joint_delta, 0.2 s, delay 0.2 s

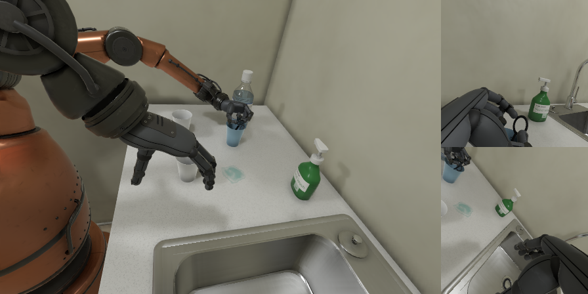R joints 1 3 0 118 -39 25 23, 461 -230 216, 0 0 -100, 100 0 0, 81, tips 13 -10 103, 18 89 104, 3 90 105, -11 90 102. L joints 7 70 -15 52 -86 -64 120, 696 96 100, -2 -94 -34, -96 11 -24, 14, tips 14 -18 91, 15 -51 92, 6 -38 54, -8 -36 48. Torso joints 141. Camera 456 -447 443, 25 75 -61, 97 -22 12

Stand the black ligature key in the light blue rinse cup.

L500500500500500500500513t499509500i498486499m500501502r500501502
